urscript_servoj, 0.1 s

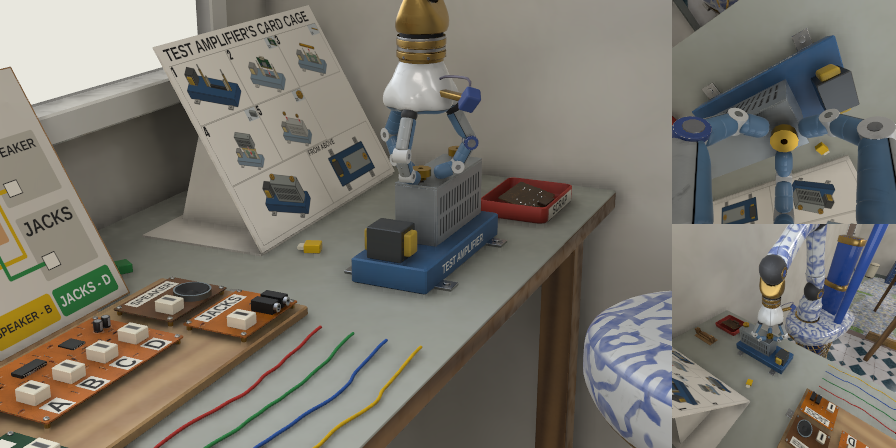R joints 5 14 27 106 -7 62 -27, 452 128 112, 0 0 -100, 61 79 0, 32, tips 0 -24 132, 20 12 132, -21 12 133. Torso joints 406. Camera -462 1105 503, 70 -64 -32, -68 -73 -2
servoj([0.0859, 0.2459, 0.4680, 1.8474, -0.1282, 1.0748, -0.4787])
rq_move(198)
set_thumb([0.000, -0.024, 0.132])
set_index([0.020, 0.012, 0.132])
set_middle([-0.021, 0.012, 0.133])
set_torso([0.406])

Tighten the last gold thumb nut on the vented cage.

servoj([0.1478, 0.2589, 0.5429, 1.8421, -0.1513, 1.0862, -0.9899])
set_index([0.021, 0.012, 0.132])
set_middle([-0.021, 0.012, 0.132])
